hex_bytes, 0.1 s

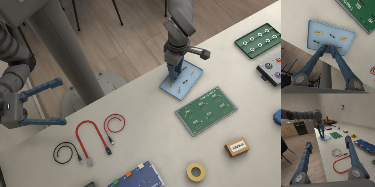R -298 629 305, 97 8 23, 23 -3 -97, 124. L 65 786 482, -1 100 -1, -54 -1 -84, 17. Camera 811, -8 89 45, 100 9 0

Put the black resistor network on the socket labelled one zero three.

80480887385A7B287152980D80A7CA79A82884DE9A
